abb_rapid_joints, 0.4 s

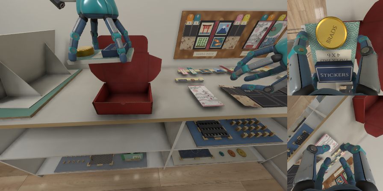R joints 19 68 -25 138 50 -71 54, 404 -278 995, 54 24 -80, 82 5 57, 38, tips 0 -26 123, 26 0 123, 0 26 123, -26 0 123. L joints 82 38 -67 97 89 -95 -62, 446 101 1049, 0 1 -100, 73 68 0, 126, tips 0 72 122, 84 0 117, 0 -79 119, -76 0 120. Torso joints 514. Base. Head 0 38. Camera 163 0 1120, 79 0 -62, 0 -100 0
T_ROB_R: MoveAbsJ [19.0,68.1,-25.1,138.0,50.1,-71.2,54.1], vmax, fine, tool0;
T_ROB_R: g_MoveTo 38.1;
T_ROB_R: Set_thumb [0.0,-25.8,122.8];
T_ROB_R: Set_index [26.0,0.0,123.4];
T_ROB_R: Set_middle [0.0,25.8,123.3];
T_ROB_R: Set_ring [-25.8,0.0,123.2];
T_ROB_L: MoveAbsJ [82.3,38.1,-67.1,97.0,89.2,-94.5,-62.0], vmax, fine, tool0;
T_ROB_L: g_MoveTo 126.1;
T_ROB_L: Set_thumb [0.0,72.2,121.8];
T_ROB_L: Set_index [83.7,0.0,117.0];
T_ROB_L: Set_middle [0.0,-78.7,119.2];
T_ROB_L: Set_ring [-75.6,0.0,120.2];
Set_torso [513.9];
Set_base [0.0,0.0,0.0];
Set_head [-0.1,38.0];

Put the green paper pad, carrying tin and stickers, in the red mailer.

T_ROB_R: MoveAbsJ [18.7,68.4,-24.9,138.4,50.1,-71.1,54.3], vmax, fine, tool0;
T_ROB_R: g_MoveTo 38.3;
T_ROB_R: Set_thumb [0.0,-25.8,122.7];
T_ROB_R: Set_index [26.3,0.0,123.5];
T_ROB_R: Set_middle [0.0,26.4,123.6];
T_ROB_R: Set_ring [-26.4,0.0,123.4];
T_ROB_L: MoveAbsJ [82.4,38.2,-67.0,97.4,89.3,-94.7,-61.7], vmax, fine, tool0;
T_ROB_L: g_MoveTo 122.5;
T_ROB_L: Set_thumb [-2.0,69.1,122.8];
T_ROB_L: Set_index [82.5,-10.0,118.1];
T_ROB_L: Set_middle [-5.0,-29.7,126.2];
T_ROB_L: Set_ring [-36.6,-12.0,126.1];
Set_base [3.4,-1.4,1.8];
